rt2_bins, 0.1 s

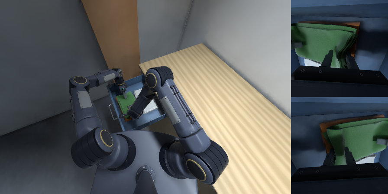R 363 148 710, 33 20 -92, 79 47 39, 29. L 515 239 710, -34 -20 -92, 79 47 -39, 37. Base. Head 6 60. Camera 40 9 1555, 49 5 -87, 10 -100 0

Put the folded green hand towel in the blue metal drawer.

0 128 128 128 128 128 128 164 128 128 128 128 128 128 164 128 128 128 128 128
